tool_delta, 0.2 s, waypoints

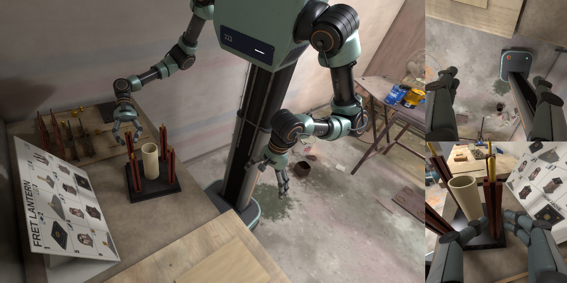R -262 667 706, 27 47 -84, -95 -3 -32, 26, tips 0 -22 145, 12 21 146, -12 21 146. L 244 614 510, 0 100 0, -71 0 70, 126, tips 0 75 145, 12 -74 147, -12 -74 147. Base. Camera 1669, 7 67 74, 99 -11 0

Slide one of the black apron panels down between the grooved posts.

R497519468498489496493t500500500i500499500m500498500 L500500500500500500500 B500499500
